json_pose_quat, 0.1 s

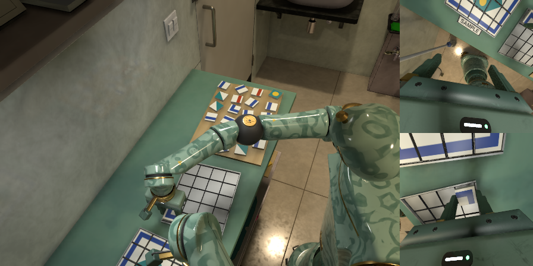R 635 20 890, 0 0 -100, 99 -16 0, 43. L 477 250 1087, 1 0 -100, 1 -100 0, 110. Base. Camera 391 454 1801, 17 -64 -75, -98 -18 -8
{"right": {"position": [0.635, 0.020, 0.890], "rotation": [0.000, -0.760, -0.650, 0.001], "gripper": 0.043}, "left": {"position": [0.477, 0.250, 1.087], "rotation": [0.001, 1.000, 0.005, 0.005], "gripper": 0.110}, "base": [0.000, 0.000, 0.000]}

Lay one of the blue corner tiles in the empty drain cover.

{"right": {"position": [0.635, 0.020, 0.881], "gripper": 0.038}}
